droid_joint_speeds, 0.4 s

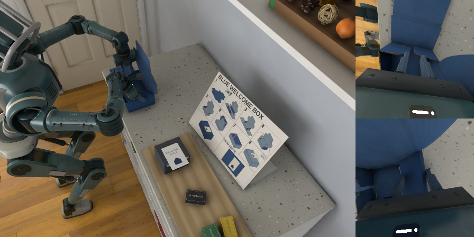R joints 99 36 -105 114 59 -66 84, 508 -90 69, 55 12 -83, 9 -99 -9, 54. L joints 88 27 -84 89 -93 94 -27, 498 97 78, 3 0 -100, 100 2 3, 30. Torso joints 250. Base. Camera 267 -1087 1093, 26 59 -77, 91 -41 0

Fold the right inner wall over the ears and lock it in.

[-0.01, -0.05, -0.02, -0.03, -0.03, -0.05, 0.04, 0.51, 0.00, 0.00, 0.00, 0.00, 0.00, 0.00, 0.00, 0.73, 0.000, 0.000, 0.000, 0.000]
